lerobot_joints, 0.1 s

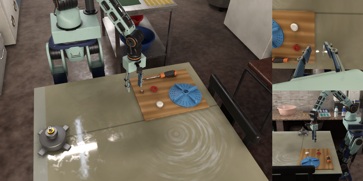R joints -14 44 22 98 -23 42 31, 478 262 117, 1 0 -100, 28 -96 0, 58. Torso joints 404. Base. Camera 1370 12 1009, -68 20 -71, 26 96 2
{"j1.pos": -14.4, "j2.pos": 44.1, "j3.pos": 21.6, "j4.pos": 98.0, "j5.pos": -22.5, "j6.pos": 41.9, "j7.pos": 30.8, "grip.pos": 42, "t1.pos": 403.8, "forward.pos": 0.0, "left.pos": 0.0, "turn_left.pos": 0.0}

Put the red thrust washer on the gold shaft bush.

{"j1.pos": -21.1, "j2.pos": 47.0, "j3.pos": 22.0, "j4.pos": 94.2, "j5.pos": -23.0, "j6.pos": 43.1, "j7.pos": 33.1, "grip.pos": 42, "t1.pos": 403.8, "forward.pos": -0.1, "left.pos": -0.1, "turn_left.pos": 0.0}
